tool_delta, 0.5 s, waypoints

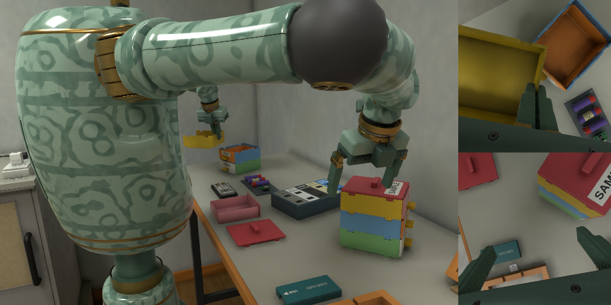R 244 254 656, -7 94 34, 97 -1 23, 110. L -62 290 1369, 13 95 28, 91 -1 -40, 2. Base. Camera 454, -1 25 97, 100 6 0

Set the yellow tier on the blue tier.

R500500500 L547534515520501439498 B500500500
